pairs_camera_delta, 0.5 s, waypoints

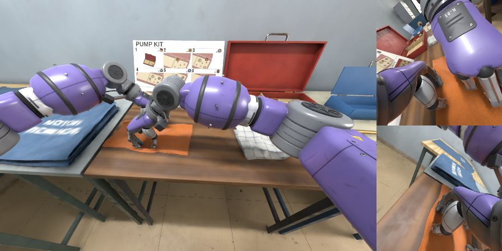R -147 66 435, 1 75 66, -99 -11 13, 34, tips 15 22 124, 24 71 125, 6 71 125, -10 40 66. L -130 -4 515, 0 75 66, -100 5 -6, 34, tips 15 -22 124, 24 -71 125, 6 -71 125, -10 -41 66. Base. Head 3 41. Camera 1152, 0 -75 -66

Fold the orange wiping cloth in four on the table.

R: position x=+0 y=+5 z=+4 rotation rx=-0.1 ry=+0.1 rz=-0.1 grip=+1 thumb thumb_x=+0 thumb_y=+0 thumb_z=+0 index index_x=+0 index_y=+0 index_z=+0 middle middle_x=+1 middle_y=+1 middle_z=+1 ring ring_x=+0 ring_y=+0 ring_z=+0 | L: position x=+0 y=+5 z=+4 rotation rx=-0.1 ry=+0.3 rz=+0.4 grip=+1 thumb thumb_x=+0 thumb_y=+0 thumb_z=+0 index index_x=+0 index_y=-1 index_z=+0 middle middle_x=+0 middle_y=+0 middle_z=+0 ring ring_x=+0 ring_y=+0 ring_z=+0 | base forward=+0 left=+0 turn_left=+0.0
